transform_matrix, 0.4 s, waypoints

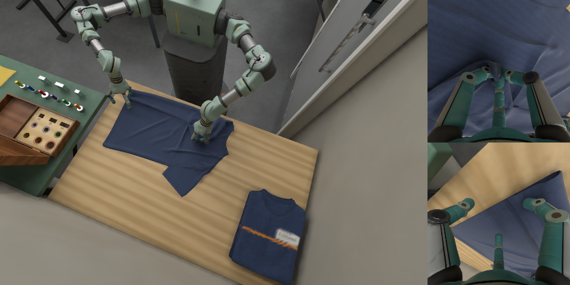R 548 -228 838, 26 0 -97, -48 87 -13, 94, tips 0 -55 147, 48 28 146, -48 28 147. L 602 240 830, 32 -19 -93, 80 -46 37, 1, tips 0 10 145, 8 -4 145, -7 -2 144. Base. Camera 922 414 1822, -32 -8 -94, -36 93 4
right matrix: -0.838 -0.481 0.257 0.548 -0.498 0.867 0.000 -0.228 -0.223 -0.128 -0.966 0.838; gripper: 0.094; thumb: 0.000 -0.055 0.147; index: 0.048 0.028 0.146; middle: -0.048 0.028 0.147
left matrix: 0.501 0.803 0.323 0.602 0.866 -0.464 -0.187 0.240 0.000 0.374 -0.928 0.830; gripper: 0.001; thumb: 0.000 0.010 0.145; index: 0.008 -0.004 0.145; middle: -0.007 -0.002 0.144
base: 0.000 0.000 0.000

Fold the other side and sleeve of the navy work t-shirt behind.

right matrix: -0.837 -0.482 0.259 0.575 -0.498 0.867 0.000 -0.228 -0.224 -0.129 -0.966 0.840; gripper: 0.095
left matrix: 0.501 0.803 0.323 0.604 0.866 -0.464 -0.187 0.240 0.000 0.374 -0.928 0.837; gripper: 0.029; thumb: 0.000 0.026 0.146; index: 0.023 -0.013 0.146; middle: -0.023 -0.014 0.146
